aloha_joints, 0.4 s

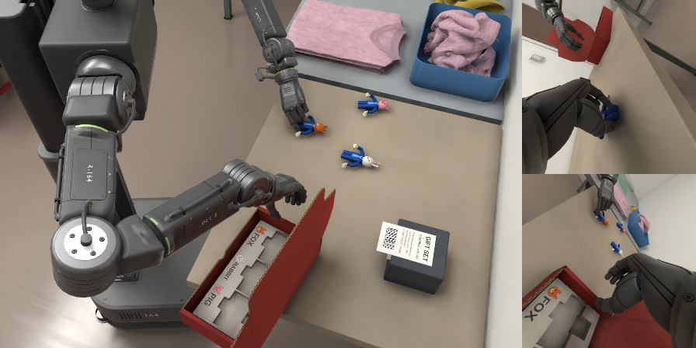R joints 2 89 -17 132 73 -39 -15, 409 -281 893, 22 -14 -97, 55 83 0, 36, tips 13 15 104, 17 64 105, 3 64 105, -10 65 102, -23 66 92. L joints 79 46 -116 105 -72 8 111, 474 64 791, 40 -23 -89, 9 97 -21, 10, tips 5 -26 103, 15 -57 106, 6 -38 52, -9 -36 47, -18 -35 43. Torso joints 681. Base. Camera 343 -871 1760, 2 62 -79, 100 -3 0
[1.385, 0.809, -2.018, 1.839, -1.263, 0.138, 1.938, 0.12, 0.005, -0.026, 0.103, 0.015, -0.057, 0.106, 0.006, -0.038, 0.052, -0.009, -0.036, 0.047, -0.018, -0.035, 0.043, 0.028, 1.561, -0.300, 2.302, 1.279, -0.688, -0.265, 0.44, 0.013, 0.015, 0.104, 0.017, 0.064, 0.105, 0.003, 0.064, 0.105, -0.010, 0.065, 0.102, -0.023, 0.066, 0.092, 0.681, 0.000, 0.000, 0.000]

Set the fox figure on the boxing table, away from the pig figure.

[1.390, 0.807, -2.022, 1.840, -1.264, 0.138, 1.943, 0.00, 0.005, -0.026, 0.103, 0.015, -0.056, 0.105, 0.006, -0.038, 0.052, -0.009, -0.036, 0.047, -0.018, -0.035, 0.043, 0.022, 1.474, -0.325, 2.246, 1.242, -0.711, -0.329, 0.44, 0.013, 0.015, 0.104, 0.017, 0.064, 0.105, 0.003, 0.064, 0.105, -0.010, 0.064, 0.102, -0.023, 0.066, 0.092, 0.681, 0.000, 0.000, 0.000]
